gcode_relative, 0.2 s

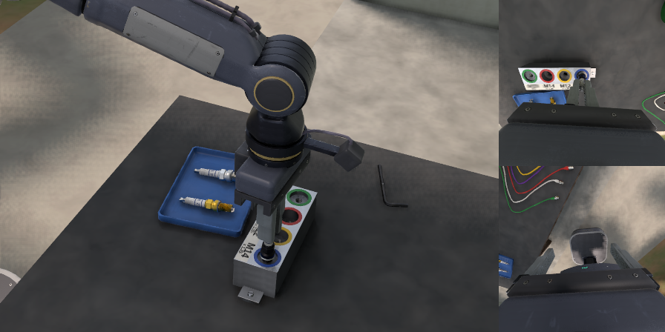R 441 57 279, 0 0 -100, 0 -100 0, 110. L 427 592 104, 0 0 -100, 73 -69 0, 9. Camera 1050 360 751, -73 24 -64, 28 96 3

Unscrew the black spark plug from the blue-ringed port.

T1 G91 G1 X0.0 Y-0.1 Z0.0
T2 G91 G1 X-0.2 Y0.6 Z-2.8 A-0.1 B-0.1 C-1.7 S24.4
